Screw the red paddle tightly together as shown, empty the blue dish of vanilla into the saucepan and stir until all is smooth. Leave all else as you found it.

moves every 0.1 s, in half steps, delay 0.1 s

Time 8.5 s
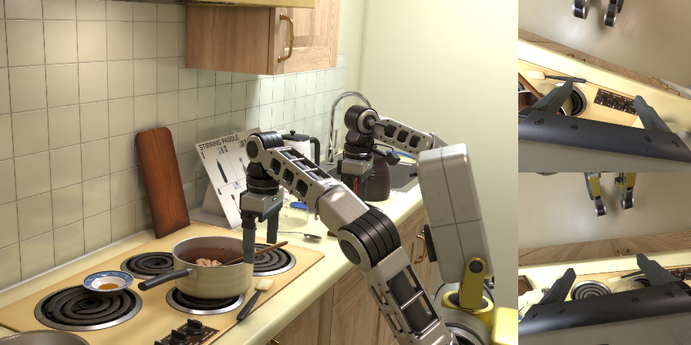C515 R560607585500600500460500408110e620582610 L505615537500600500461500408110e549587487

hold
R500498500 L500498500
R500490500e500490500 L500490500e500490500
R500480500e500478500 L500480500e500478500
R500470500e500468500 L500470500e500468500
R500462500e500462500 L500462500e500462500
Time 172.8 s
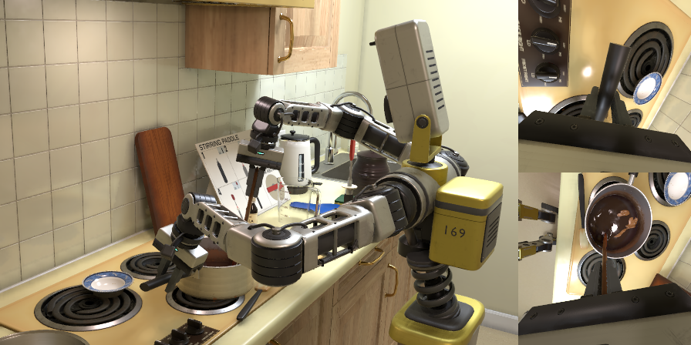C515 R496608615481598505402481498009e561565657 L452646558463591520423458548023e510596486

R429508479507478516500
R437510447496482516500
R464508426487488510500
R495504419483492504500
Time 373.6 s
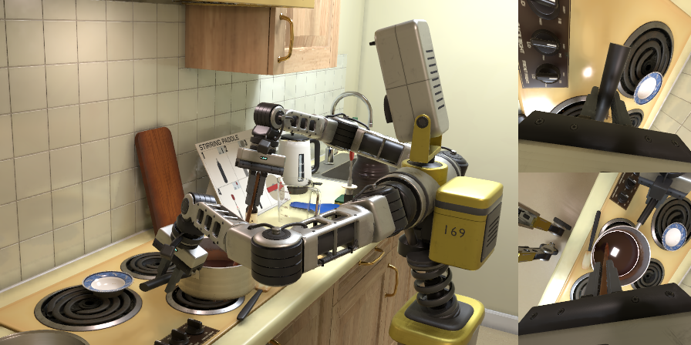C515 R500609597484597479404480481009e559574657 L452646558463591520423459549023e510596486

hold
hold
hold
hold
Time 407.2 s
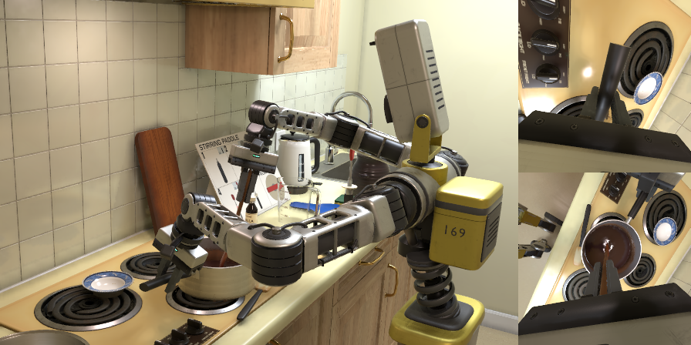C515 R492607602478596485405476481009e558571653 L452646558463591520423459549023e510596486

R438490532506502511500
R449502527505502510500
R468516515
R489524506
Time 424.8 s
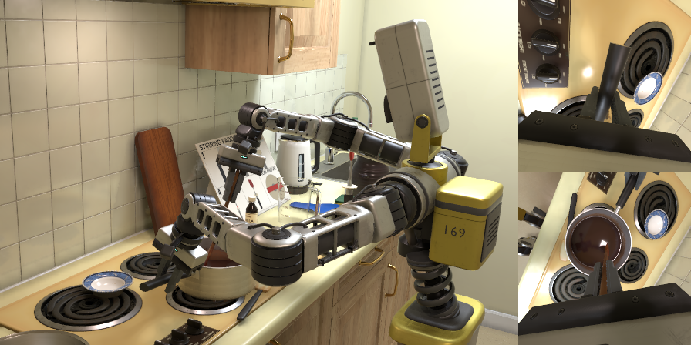C515 R488610610476596486405473481009e559573658 L452646558463591520423459549023e510596486

R564494501501500487500
R560494483498498489500
R547496462493498491500
R530498450490498492500
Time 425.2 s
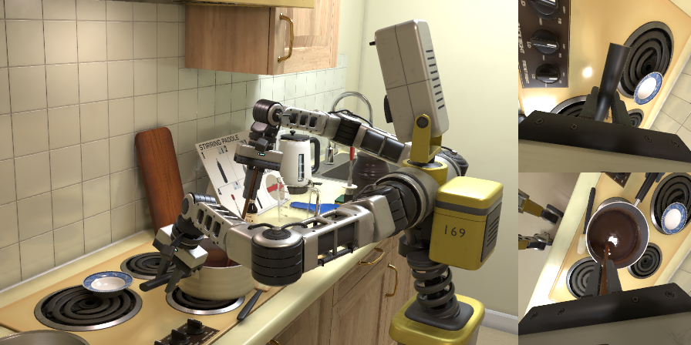C515 R500609609483598486404481481009e562571663 L452646558463591520423459549023e510596486

R508500441489496496500
R486502443489498502500
R466504450489498506500
R449504461492498510500
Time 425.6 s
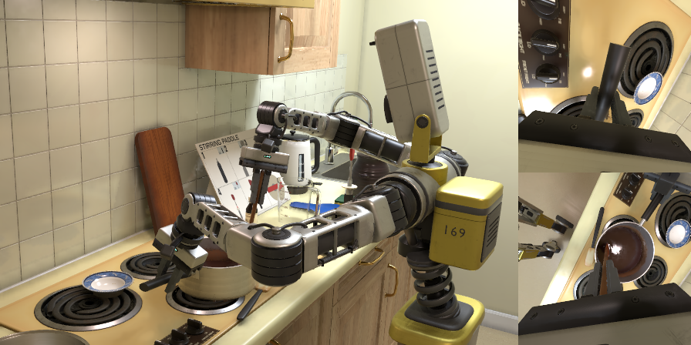C515 R501609597485597479404481481009e559573657 L452646558463591520423459549023e510596486

R438504482498500512500
R437506503501502513500
R442506527505502510500
R455504545508502507500
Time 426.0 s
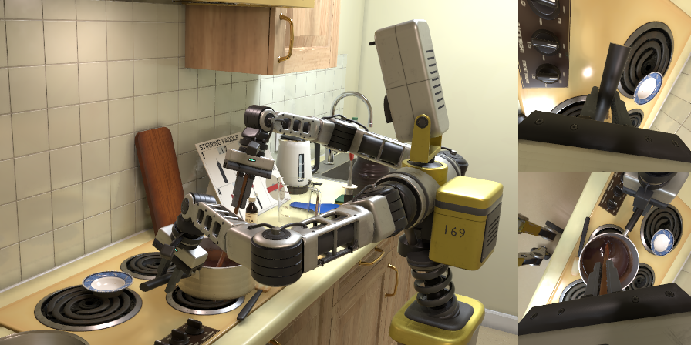C515 R488610594477595477406473481009e556574650 L452646558463591519423459549023e510596486

R477500558509504505500
R501498563510504502500
R527496558510502495500
R545496545510502491500
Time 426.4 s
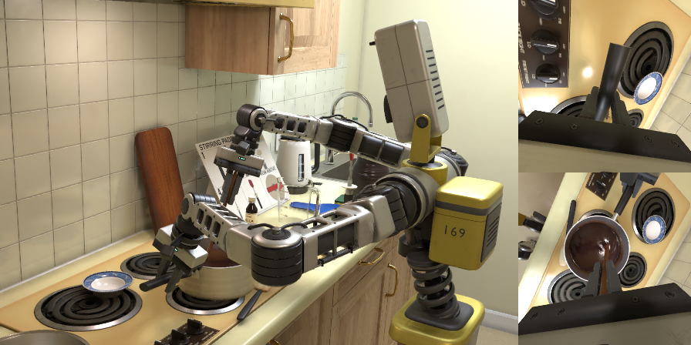C515 R485610606475595484406472482009e558573655 L452646558463591520423459549023e510596486

R558496527506502490500
R563496510502500488500
R560494489498498489500
R552494471494498489500
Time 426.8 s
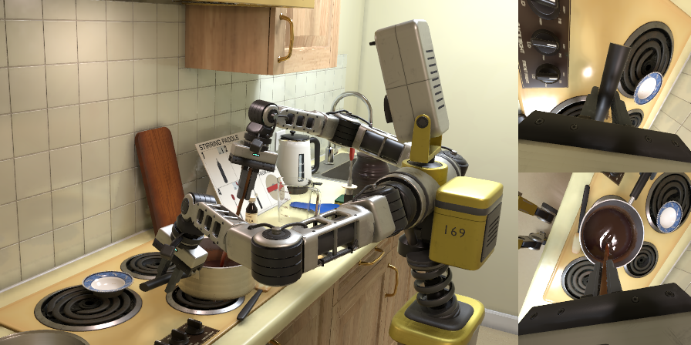C515 R497609611481598488404479481009e562572663 L452646558463591520423459549023e510596486

R537496454490498492500
R520500443489498496500
R495502440489498500500
R477502444490498505500
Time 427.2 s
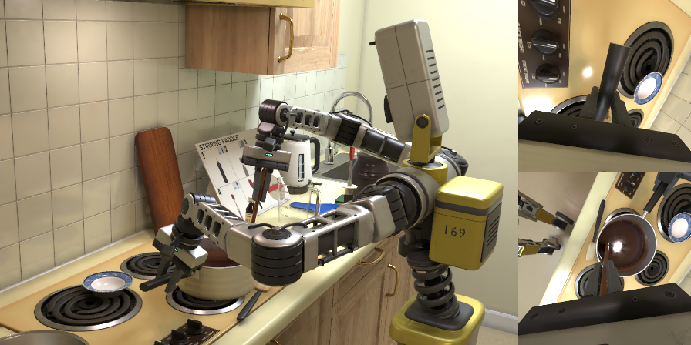C515 R504608601486597481403482481009e560572660 L452646558463591520423459549023e510596486

R460504454491498507500
R446504468492500510500
R437504490498500512500
R437506508502500511500
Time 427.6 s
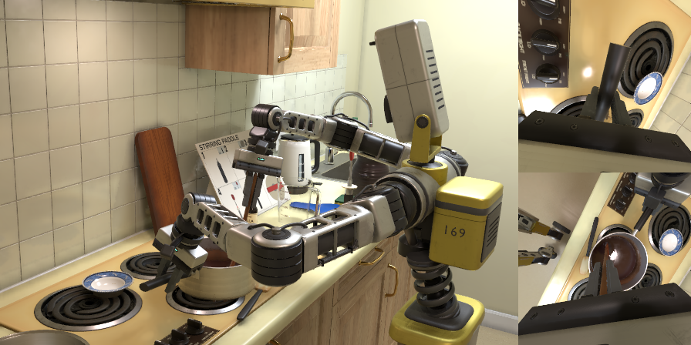C515 R494609592481595476405476481009e557574652 L452646558463591519423459549023e510596486

R443506529505502510500
R457504545507504509500
R479502558510504506500
R501498563511504500500
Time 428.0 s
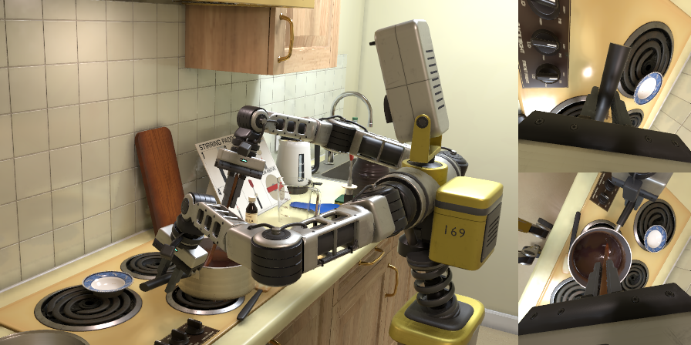C515 R484610599474595480406471482009e556574651 L452646558463591519423459549023e510596486

R527496558510502495500
R545496545509502493500
R558494527506500490500
R564494508501500487500
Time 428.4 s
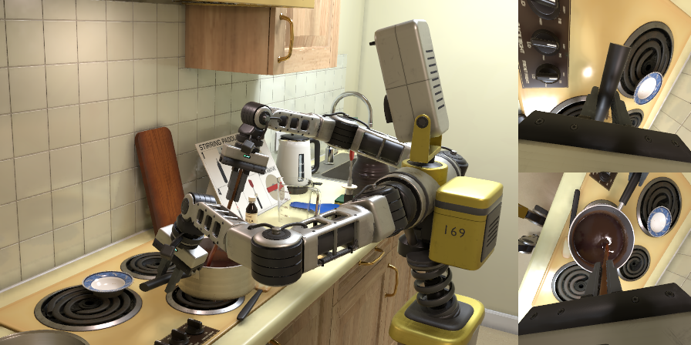C515 R490609611477596487405475481009e560572660 L452646558463591520423459549023e510596486

R559496487498500489500
R549496468494498489500
R530496451492498493500
R509500443490498498500
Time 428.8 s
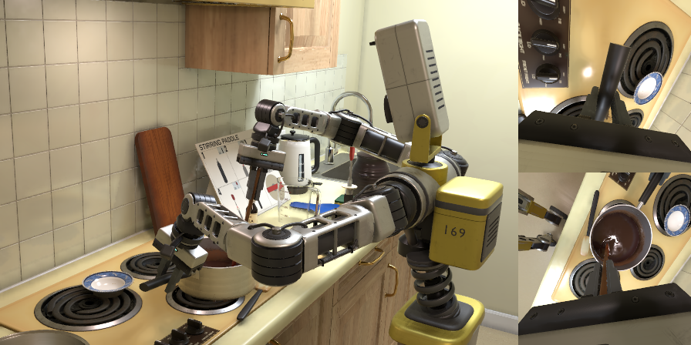C515 R502608607485598485403482481009e561572662 L452646558463591520423459549023e510596486

R489502451491498501500
R482502465492498503500
R486500482
R496500494
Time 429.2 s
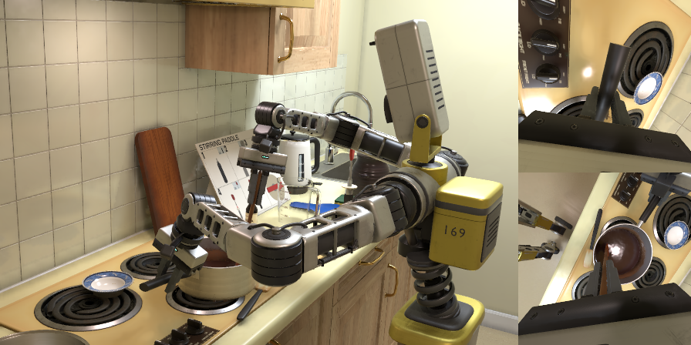C515 R500609597484596479404480481009e559573658 L452646558463591520423459549023e510596486

hold
hold
hold
hold
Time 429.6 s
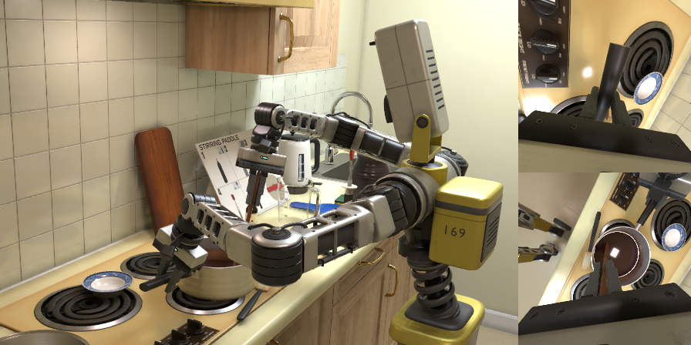C515 R500609597484596479404480481009e559573658 L452646558463591520423459549023e510596486

hold
hold
hold
hold
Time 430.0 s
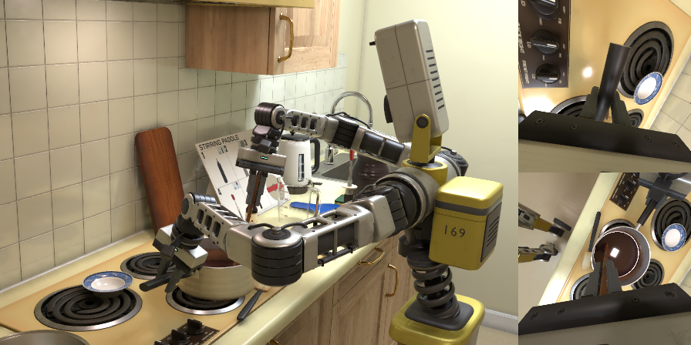C515 R500609597484596479404480481009e559573658 L452646558463591520423459549023e510596486

hold
hold
hold
hold
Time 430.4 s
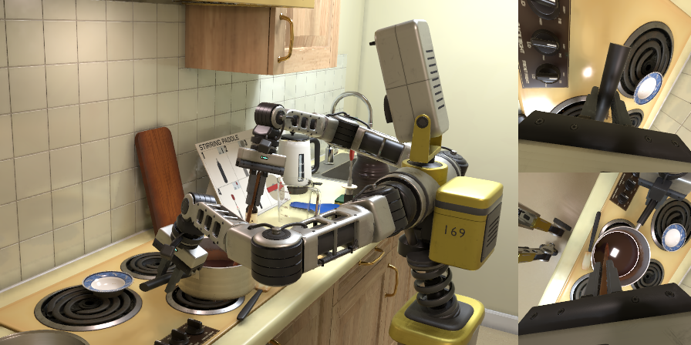C515 R500609597484596479404480481009e559573658 L452646558463591520423459549023e510596486

hold
hold
hold
hold
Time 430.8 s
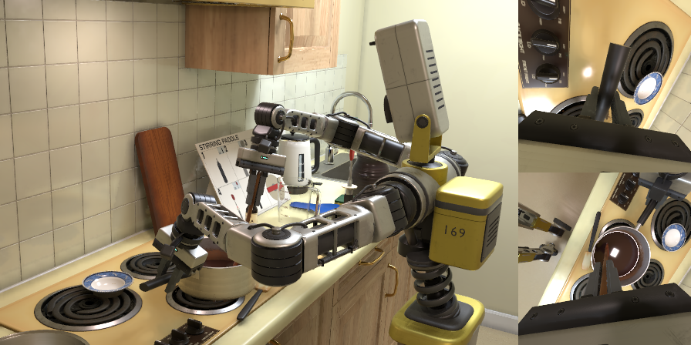C515 R500609597484596479404480481009e559573658 L452646558463591520423459549023e510596486

hold
hold
hold
hold
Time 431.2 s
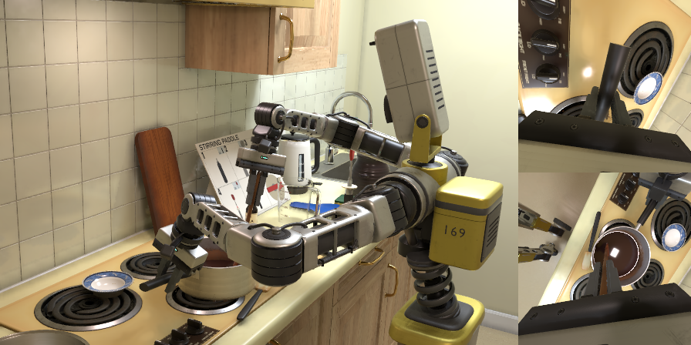C515 R500609597484596479404480481009e559573658 L452646558463591520423459549023e510596486

hold
hold
hold
hold
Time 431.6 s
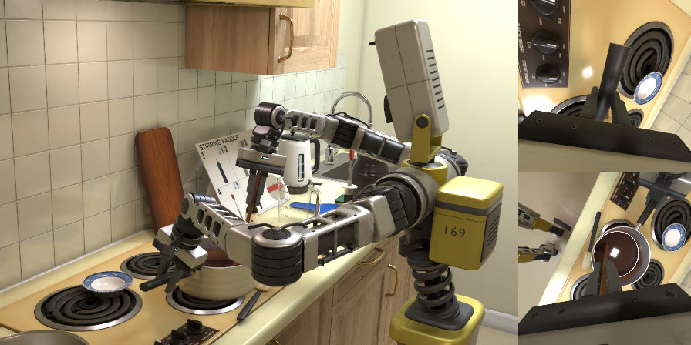C515 R500609597484596479404480481009e559573658 L452646558463591520423459549023e510596486

hold
hold
R500482500502500490500
R503466499504500480500
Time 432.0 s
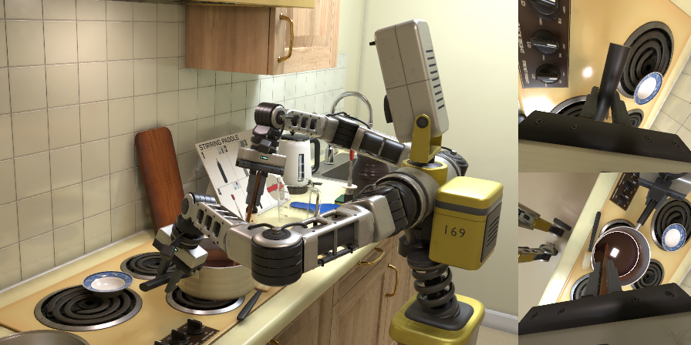C515 R500608597485597479404480481009e559572656 L452646558463591520423459549023e510596486

R508466497502500479500
R513480499502500484500
R509494504502500490500
R505504504
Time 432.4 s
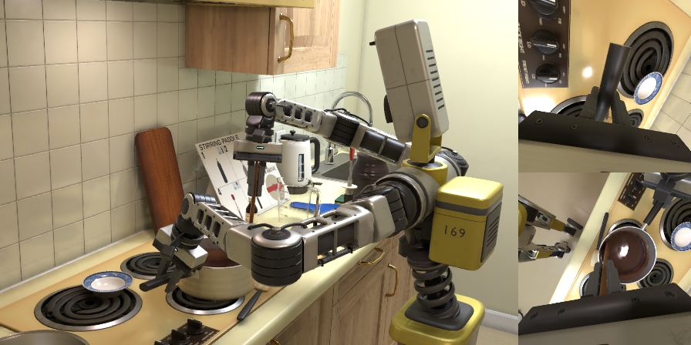C515 R502602597498598481402494481009e557569650 L452646558463591519423459549023e510596486

R501514503
R499520502
R500520500
R500518500
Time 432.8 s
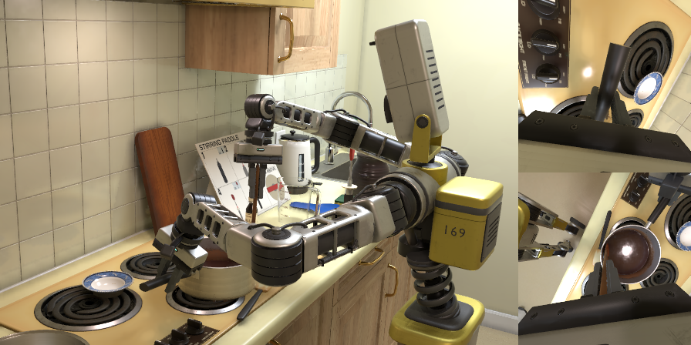C515 R502606597499598481402495481009e557571651 L452646558463591519423459549023e510596486

R497510501501500503500
R493506502500500506500
R484504507499500513500
R476504512499500519500
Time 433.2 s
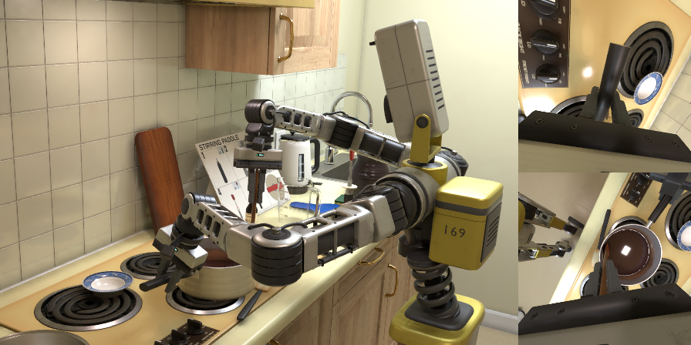C515 R501608597496598481402492481009e558572653 L452646558463591519423459549023e510596486

R472506512499500523500
R470508510500502522500
R472504506500502515500
R471496504501500509500
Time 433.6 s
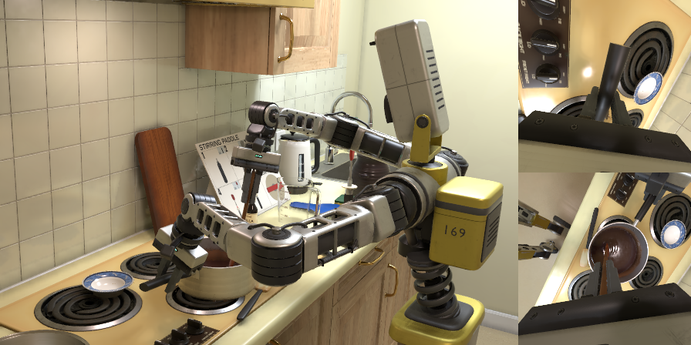C515 R495609600482596480404479481009e558573656 L452646558463591519423459549023e510596486

R460488510501500509500
R446482518503502510500
R440484522505502510500
R444490523505502510500
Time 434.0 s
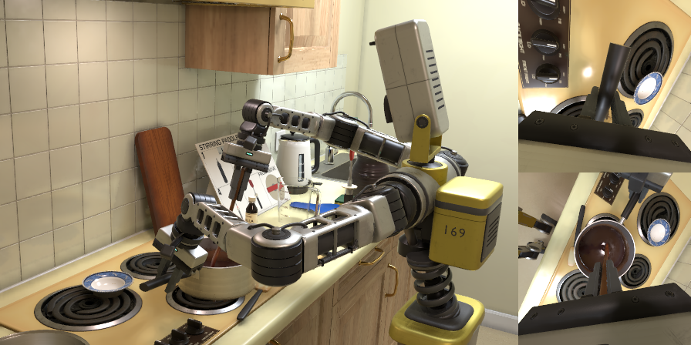C515 R486606603476595482406473482009e557571650 L452646558463591519423459549023e510596486

R458498520503502508500
R473506513502502505500
R488516504
R497522501
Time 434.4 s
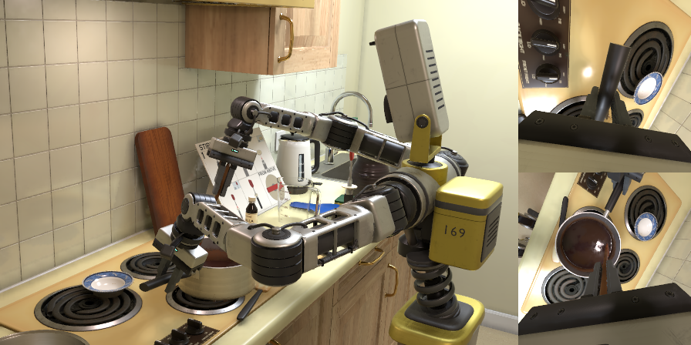C515 R478606606471594484407469482009e556572647 L452646558463591519423459549023e510596486

R502520501
R502516501
R511508500
R522502498499498497500
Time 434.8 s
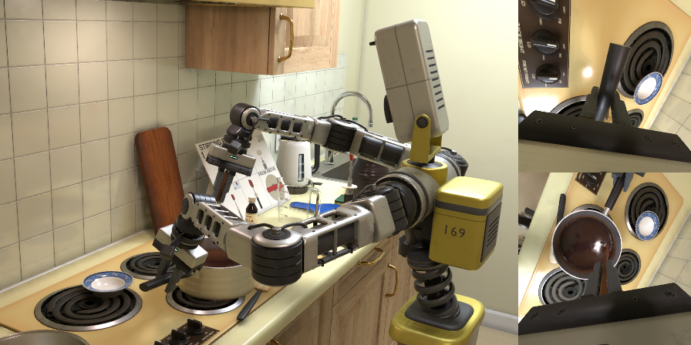C515 R478610606471594484407469482009e556574649 L452646558463591519423459549023e510596486

R536498495498498493500
R548496493499500491500
R550494492499500491500
R547494495499498491500
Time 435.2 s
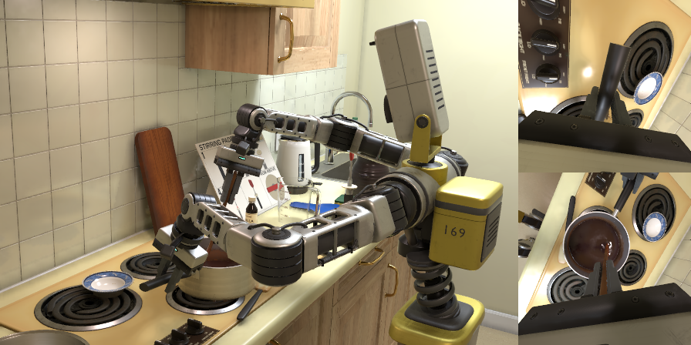C515 R487610605475595484406472482009e558573655 L452646558463591519423459549023e510596486

R537492497499498491500
R530488501501500492500
R529478503502500488500
R530470505504500480500
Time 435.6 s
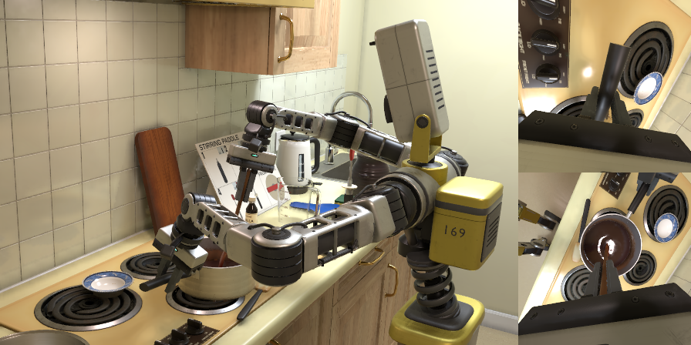C515 R494608605481597484404479481009e559571657 L452646558463591519423459549023e510596486

R529472507505500476500
R526480506505500476500
R518492503503500482500
R512504502502500490500
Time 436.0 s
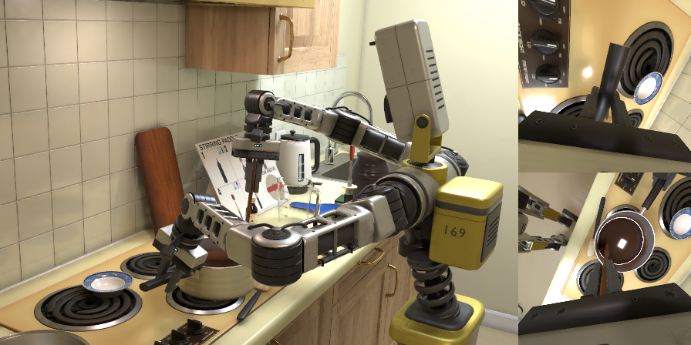C515 R500602606498599487402495481009e558568652 L452646558463591519423459549023e510596486

R506516502502500494500
R502522501501500498500
R500522500
R497516501
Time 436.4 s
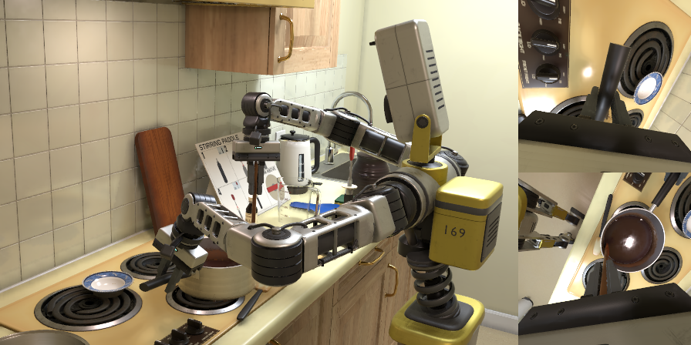C515 R502606606501599488402499481009e558570653 L452646558463591519423459549023e510596486

R494510498499500504500
R490506494498500510500
R483504493496500516500
R478504491494500521500
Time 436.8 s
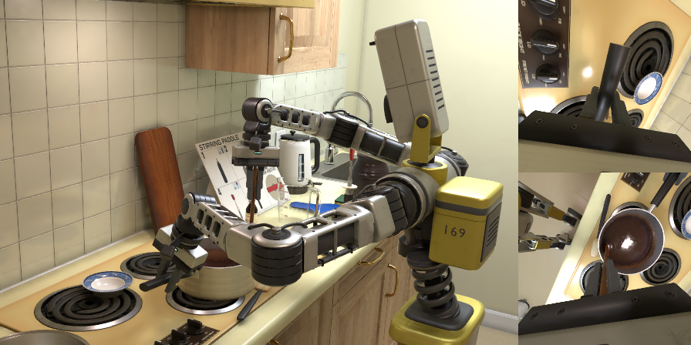C515 R500608605496599487402494481009e558571655 L452646558463591519423459549023e510596486

R474504490493500523500
R472506489493500523500
R471504491495500517500
R471498491498500512500
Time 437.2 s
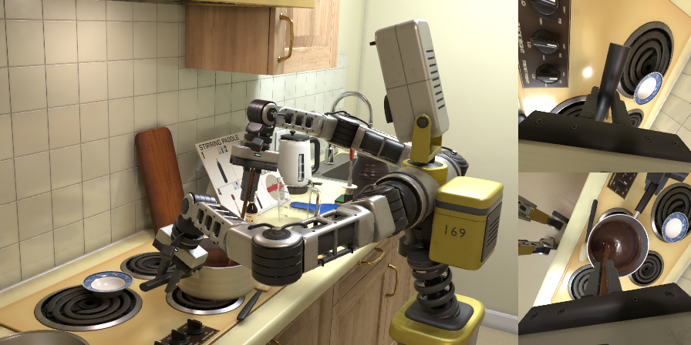C515 R495609603482597483404479481009e559572657 L452646558463591519423459549023e510596486

R463488485497500507500
R450480479496500509500
R446484474496498509500
R447490477496498509500
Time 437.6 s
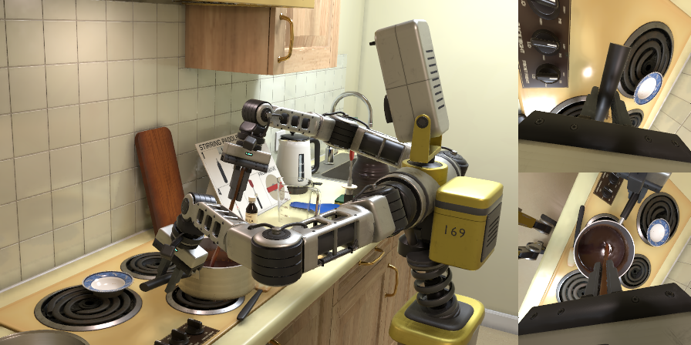C515 R486606600476595480406472482009e556572649 L452646558463591519423459549023e510596486

R458498481497500507500
R470506488498500506500
R485516494499500504500
R496522499
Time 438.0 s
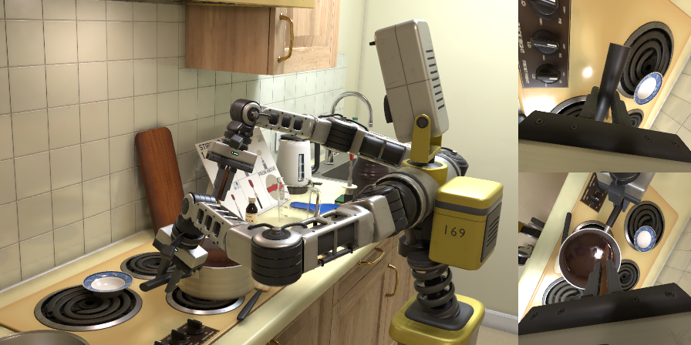C515 R478606596472593478407468482009e555573642 L452646558463591519423459549023e510596486

R502522501
R503516503
R511508504501500498500
R520502508501500496500
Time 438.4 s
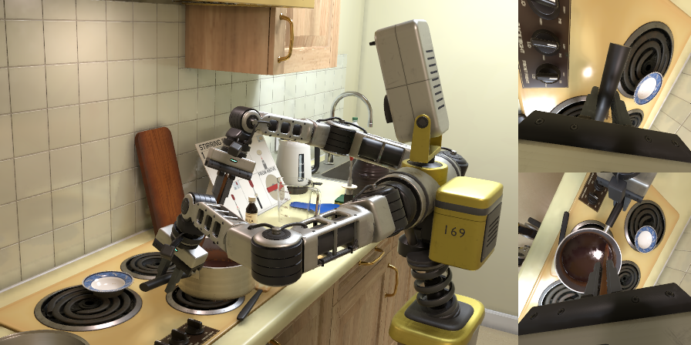C515 R478610596471593478407467482009e555575645 L452646558463591519423459549023e510596486

R532498510502500494500
R542496514503500493500
R544496515503500493500
R537496515501500492500
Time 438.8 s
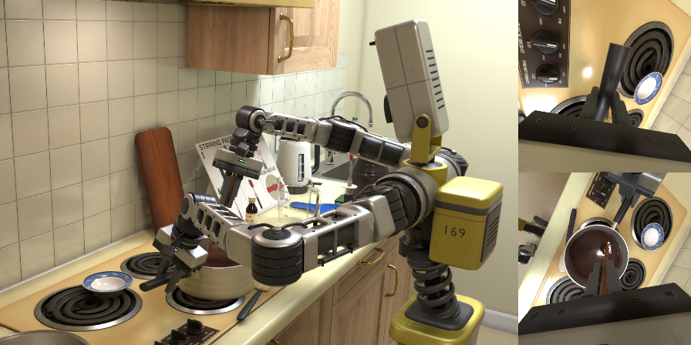C515 R486610599475595480406471481009e557574652 L452646558463591519423459549023e510596486

R522496509
R507498503501500498500
hold
hold
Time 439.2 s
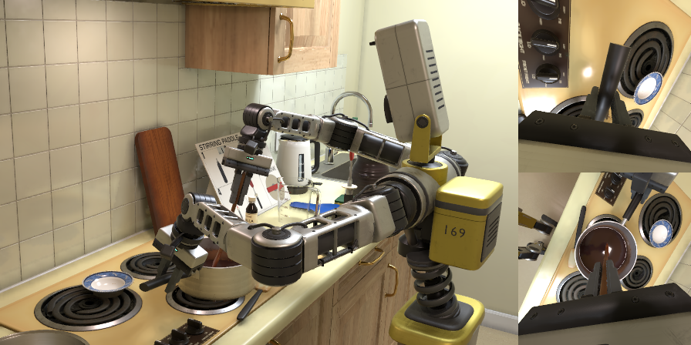C515 R490609600478596481405474481009e558573654 L452646558463591519423459549023e510596486

R500500500
hold
hold
hold
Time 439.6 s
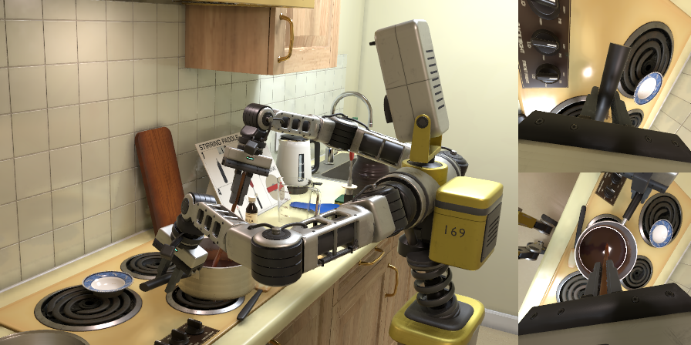C515 R490609600478596481405474481009e558573654 L452646558463591519423459549023e510596486

hold
hold
hold
hold
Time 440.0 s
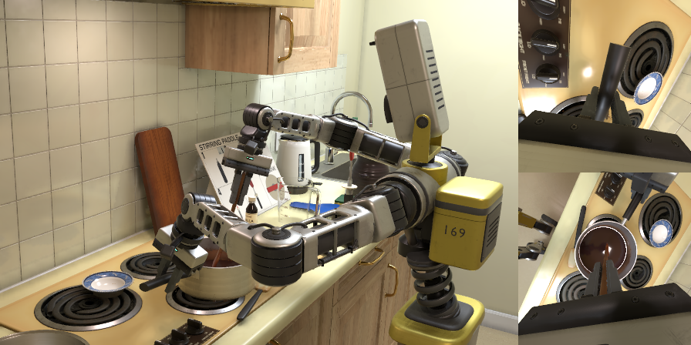C515 R490609600478596481405474481009e558573654 L452646558463591519423459549023e510596486

hold
hold
hold
hold
